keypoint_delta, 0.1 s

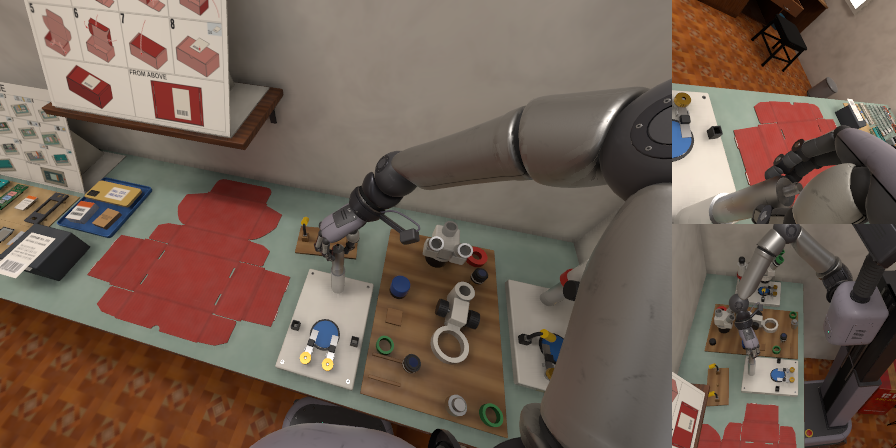R 3 483 282, 0 100 0, -97 0 -25, 18, tips 11 23 104, 20 53 105, 5 54 105, -8 34 54. Base. Camera 682, 0 81 59, 100 0 0

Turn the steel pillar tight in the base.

R500500500484499482515499517t503517495i499493498m499493497r500500499 B500500500
